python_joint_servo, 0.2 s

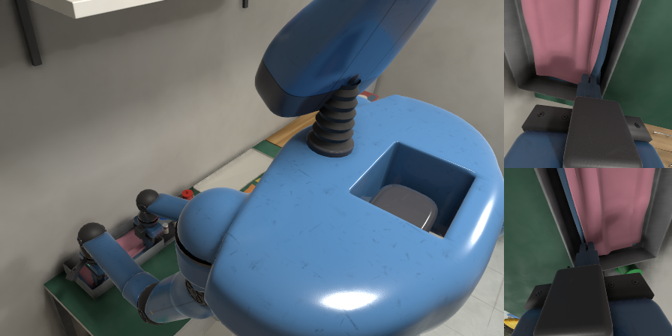R joints -19 33 56 -3 -82 -71, 628 -38 36, 14 0 -99, 99 0 14, 2. L joints -6 28 65 -1 -86 -85, 629 163 36, 13 0 -99, -99 1 -13, 2. Torso joints 676. Base. Camera -189 536 1113, 46 -66 -60, -79 -61 7
right.servo_j([-0.332, 0.582, 0.978, -0.050, -1.431, -1.237])
right.gripper.move(0.002)
left.servo_j([-0.099, 0.488, 1.138, -0.011, -1.494, -1.477])
left.gripper.move(0.002)
torso.move(0.676)
base.move(0.000, 0.000, 0.000)

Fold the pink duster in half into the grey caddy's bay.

right.servo_j([-0.332, 0.583, 0.975, -0.050, -1.430, -1.237])
right.gripper.move(0.015)
left.servo_j([-0.099, 0.489, 1.139, -0.011, -1.496, -1.477])
left.gripper.move(0.015)
